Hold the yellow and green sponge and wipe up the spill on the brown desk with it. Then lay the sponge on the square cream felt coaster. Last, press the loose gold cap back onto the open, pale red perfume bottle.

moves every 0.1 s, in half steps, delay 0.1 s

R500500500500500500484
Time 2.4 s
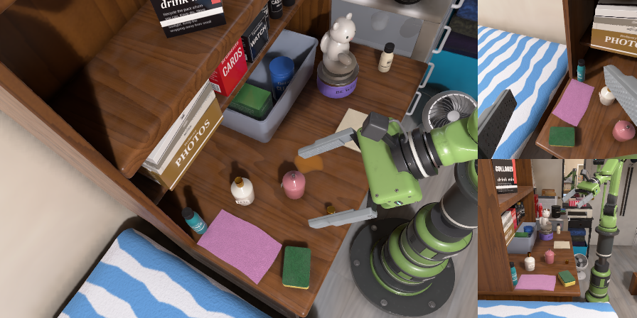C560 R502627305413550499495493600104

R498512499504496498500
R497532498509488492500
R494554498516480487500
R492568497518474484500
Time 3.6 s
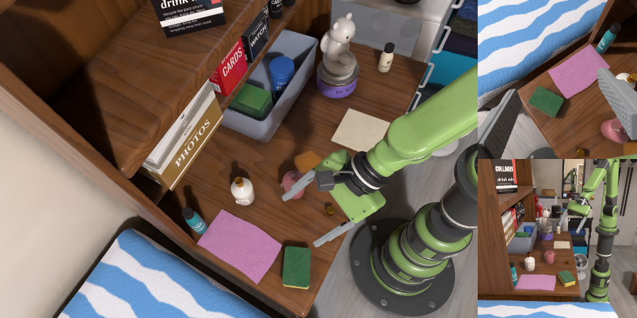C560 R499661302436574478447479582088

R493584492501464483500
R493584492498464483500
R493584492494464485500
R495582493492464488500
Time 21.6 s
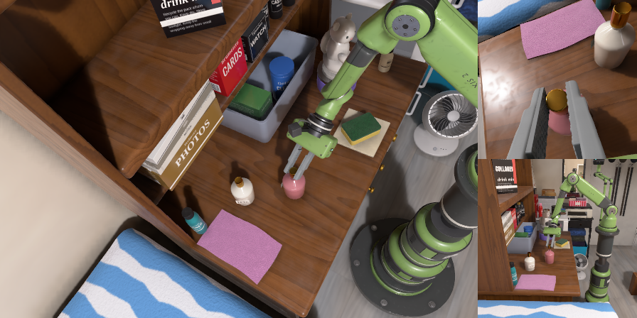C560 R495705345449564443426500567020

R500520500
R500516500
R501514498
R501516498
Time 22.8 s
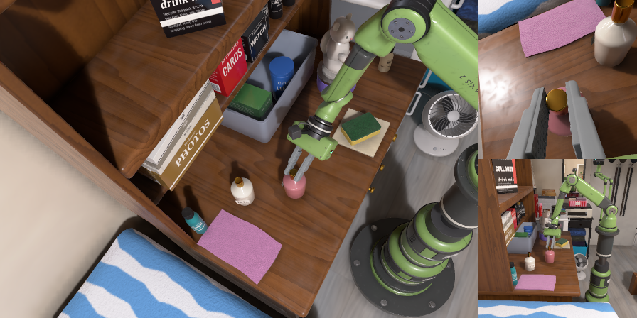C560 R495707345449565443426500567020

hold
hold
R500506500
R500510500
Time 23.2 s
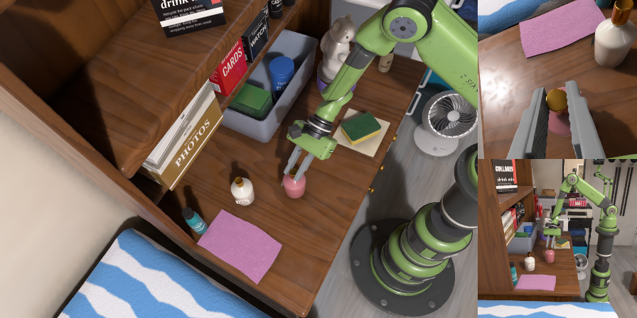C560 R495706344449564443426500567020

R500512500
R500506500500500500528
hold
R502502501
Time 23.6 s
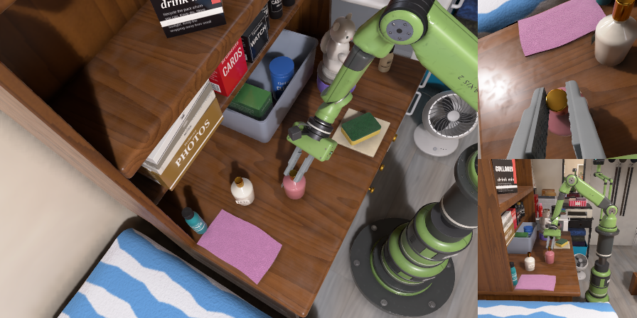C560 R495708344449564443426500567020

hold
hold
hold
hold
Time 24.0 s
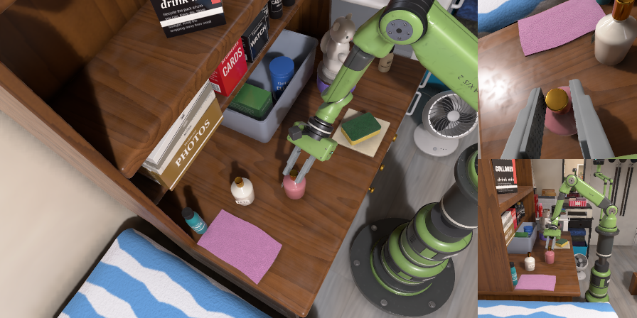C560 R495708345449564443426500567034

hold
R502496501
R510476510
R521452525
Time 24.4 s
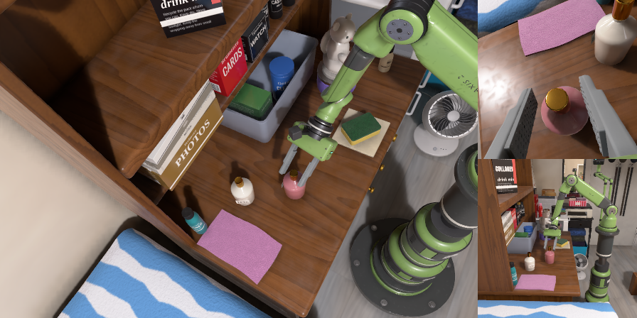C560 R495708345449564443426500567048

R533428536
R536418541
R533426536
R528442530
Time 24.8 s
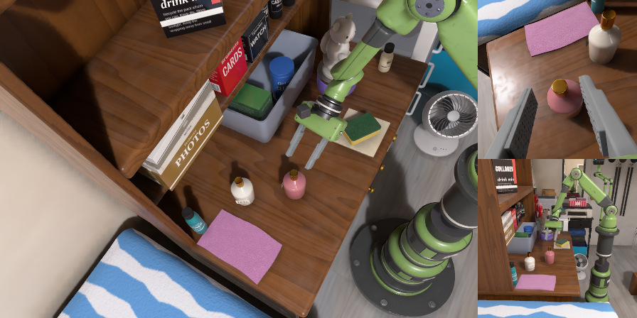C560 R500696351448564443426500567048

R516466515
R505486507
hold
hold
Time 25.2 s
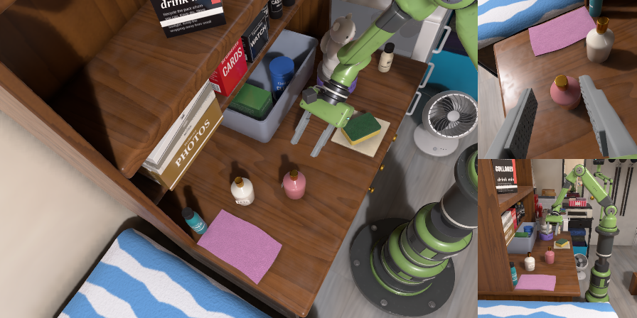C560 R504688355449564443426500567048

hold
hold
hold
hold
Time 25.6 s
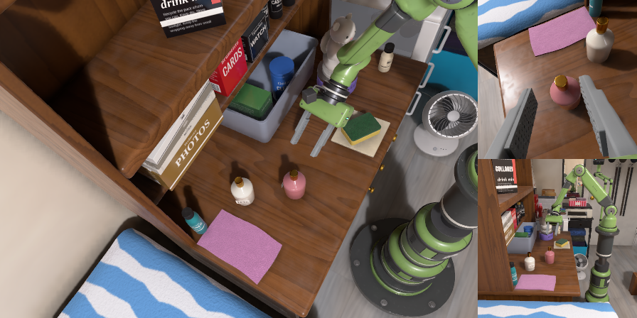C560 R504688355449564443426500567048

hold
hold
hold
hold
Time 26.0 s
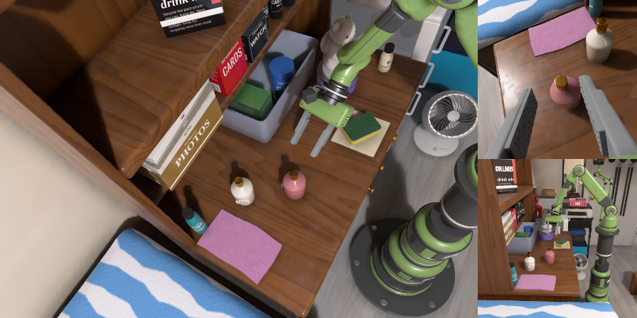C560 R504688355449564443426500567048

hold
hold
hold
hold
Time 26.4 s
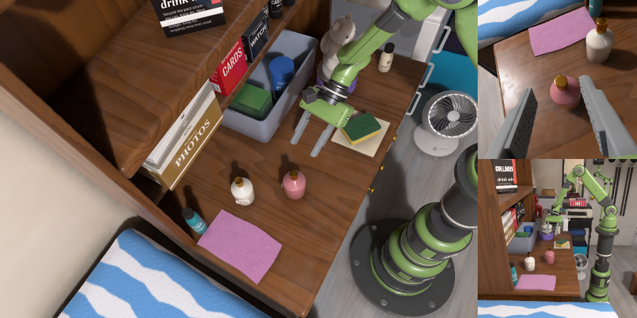C560 R504688355449564443426500567048

hold
hold
hold
hold
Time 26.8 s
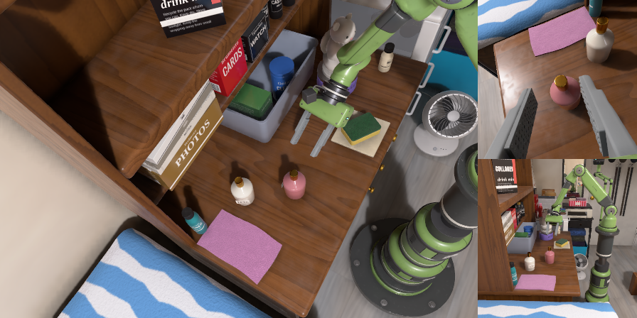C560 R504688355449564443426500567048

done
